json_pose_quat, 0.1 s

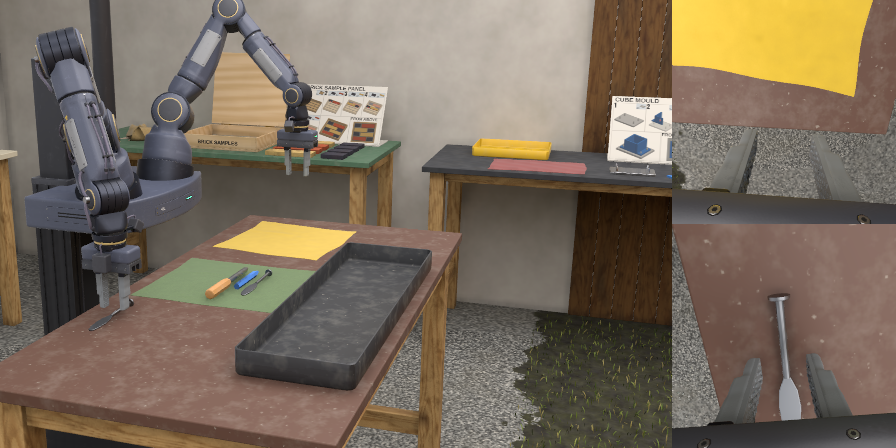R 305 -520 29, 1 1 -100, 100 -1 1, 37. L 396 324 159, 0 0 -100, -100 1 0, 44. Base. Camera 1222 -1916 618, -29 92 -25, 95 30 1
{"right": {"position": [0.305, -0.520, 0.029], "rotation": [0.000, -0.710, -0.705, -0.004], "gripper": 0.037}, "left": {"position": [0.396, 0.324, 0.159], "rotation": [0.000, 0.704, -0.711, -0.001], "gripper": 0.044}, "base": [0.000, 0.000, 0.000]}

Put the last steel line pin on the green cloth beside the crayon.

{"right": {"position": [0.305, -0.520, 0.015], "rotation": [-0.001, -0.710, -0.704, -0.004]}}
